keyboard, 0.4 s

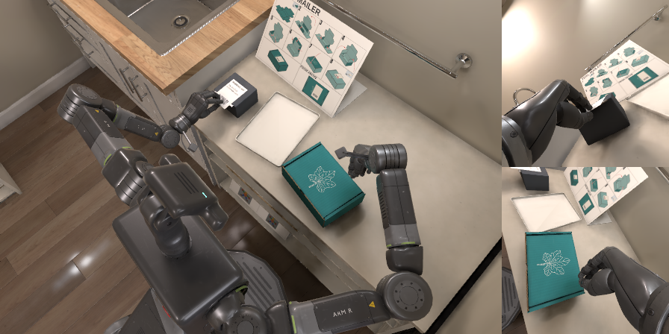R 209 1027 488, -19 96 -20, 11 22 97, 0, tips 14 41 123, 21 51 125, 4 50 125, -12 51 122, -28 53 109. L -212 1120 833, 61 53 59, -38 85 -37, 0, tips 16 -39 125, 21 -53 126, 4 -54 125, -12 -51 122, -28 -50 109. Base. Camera 1979, -8 89 45, 100 9 0

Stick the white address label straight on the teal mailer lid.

L> d1 r14 x1 thumb 0 1 0
